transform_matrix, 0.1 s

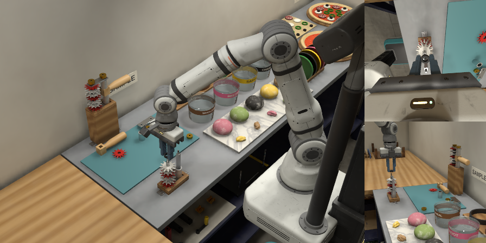R 402 314 164, 0 0 -100, 100 2 0, 20. Base. Camera -379 1094 1190, 53 -58 -63, -74 -68 0
matrix: -0.020 1.000 -0.003 0.402 1.000 0.020 -0.001 0.314 -0.001 -0.003 -1.000 0.164; gripper: 0.020
base: 0.000 0.000 0.000

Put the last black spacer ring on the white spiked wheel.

matrix: -0.020 1.000 -0.006 0.400 1.000 0.020 -0.002 0.314 -0.002 -0.006 -1.000 0.147; gripper: 0.016
